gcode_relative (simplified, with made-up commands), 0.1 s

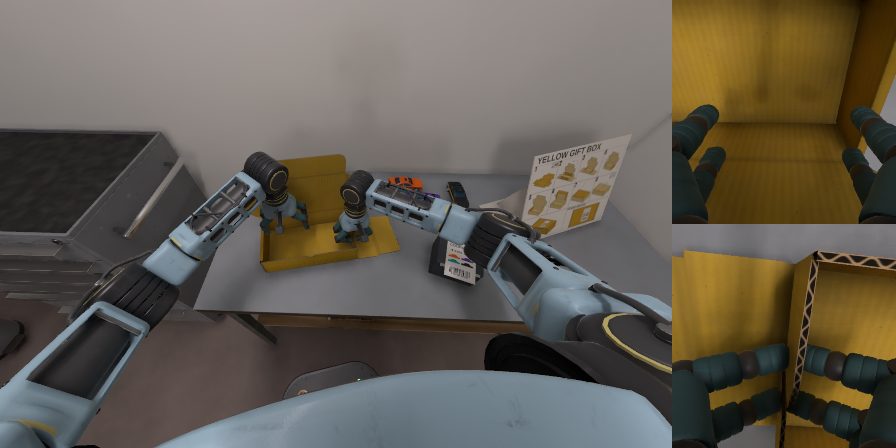R 503 -152 17, 0 0 -100, -7 100 0, 0, tips 19 -2 107, 19 12 108, -19 6 110, -19 -8 110. L 542 41 97, 15 -2 -99, 5 100 -2, 97, tips 18 57 131, 19 -56 131, -19 -56 131, -19 56 131. Base. Head -12 53. Camera 126 -17 621, 58 -13 -80, -21 -98 0

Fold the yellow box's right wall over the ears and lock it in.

T2 G91 G1 X0.0 Y-1.2 Z-20.0 A0.0 B0.0 C0.0 S96.0
